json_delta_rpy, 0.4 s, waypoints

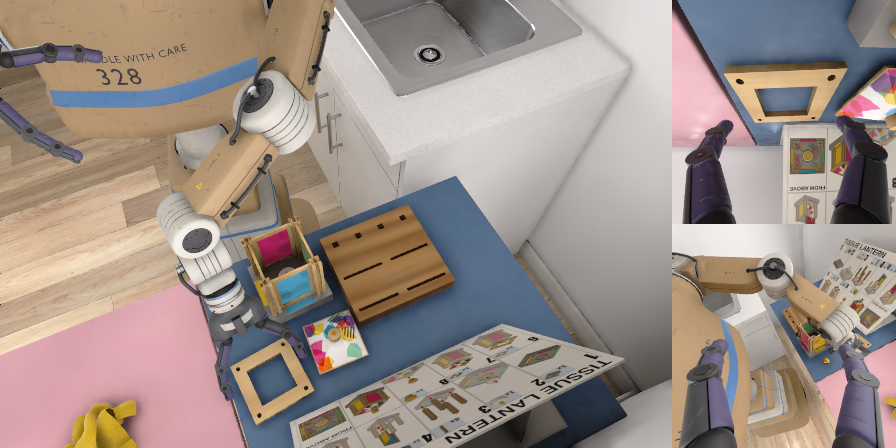R 273 -70 428, 8 82 -56, 94 -25 -24, 126, tips 0 -74 146, 0 74 147. L 561 68 44, 59 18 -79, -30 96 0, 122, tips 0 70 146, 0 -69 147. Base. Camera 800 174 872, -51 8 -85, 22 98 -4

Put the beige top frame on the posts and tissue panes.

{"right": {"position": {"x": 0.1, "y": 0.0, "z": 0.0}}, "left": {"position": {"x": 1.8, "y": 4.3, "z": -29.9}, "thumb": {"thumb_x": 0.0, "thumb_y": 0.1, "thumb_z": -0.7}, "index": {"index_x": 0.0, "index_y": -0.4, "index_z": -0.1}}, "base": {"forward": 0.2, "left": 0.2, "turn_left": 0.0}}
